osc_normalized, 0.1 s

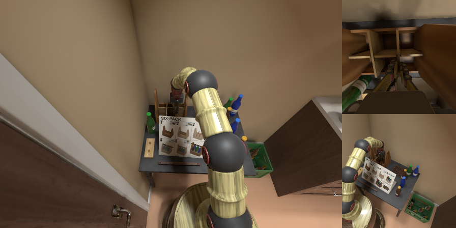R 736 15 877, 0 1 -100, -21 -98 -1, 5. Base. Camera 54 178 1764, 59 -11 -80, -18 -98 0

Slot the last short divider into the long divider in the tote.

[0.000, 0.000, 0.000, -0.001, 0.005, 0.000, 0.65, 0.000, 0.000, 0.000]
